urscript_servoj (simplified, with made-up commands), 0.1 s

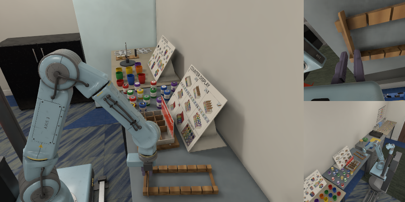R joints -24 20 -26 127 4 42 76, 437 14 59, 0 0 -100, 98 -18 0, 15. Torso joints 410. Base. Camera 384 -496 694, 13 84 -52, 98 -17 -4
servoj([-0.4167, 0.3439, -0.4554, 2.2214, 0.0693, 0.7311, 1.3347])
rq_move(202)
set_torso([0.410])
set_base([0.000, 0.000, 0.0000])

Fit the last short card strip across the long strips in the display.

servoj([-0.4082, 0.3618, -0.4437, 2.2368, 0.0983, 0.6957, 1.3314])
